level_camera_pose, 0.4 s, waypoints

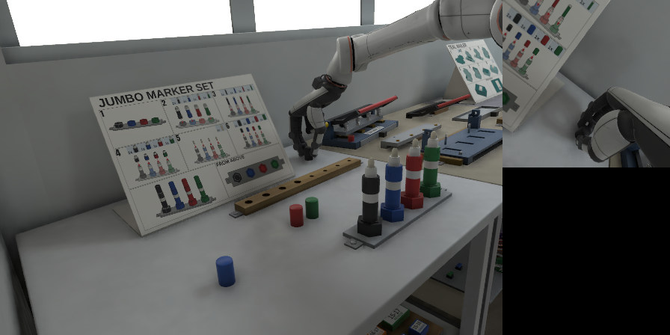R 141 286 965, 0 100 0, -64 0 77, 13, tips 22 47 176, 35 82 178, 8 81 178, -14 58 83, -30 58 75. Base. Camera 1167, -3 32 95, 100 10 0
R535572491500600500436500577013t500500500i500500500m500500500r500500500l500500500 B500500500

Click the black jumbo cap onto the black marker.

R536562489500600500436500577001t504534487i496483493m500483492r500502497l500501497
